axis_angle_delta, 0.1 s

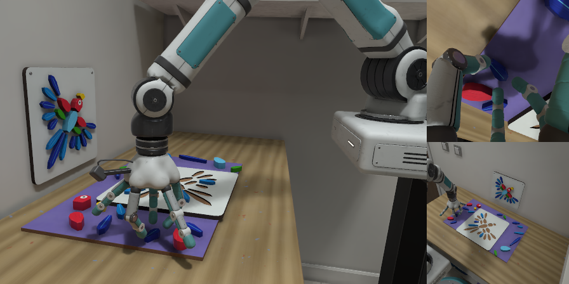R 548 267 40, 0 0 -100, -30 -95 0, 42, tips 0 -29 147, 112 -36 129, 17 24 147, -17 24 147, -112 -36 130. Base. Camera 335 817 350, 17 -96 -23, -98 -18 5

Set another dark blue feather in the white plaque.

position: 0.1 -0.1 -0.3; rotation: 0.50 0.02 -0.87 0.1; gripper: 4.2; thumb: 0.0 0.1 0.0; index: 0.0 0.0 0.0; middle: 0.0 0.0 0.0; ring: 0.0 0.0 0.0; little: -0.2 -0.1 -0.2
base: 0.0 0.0 0.0
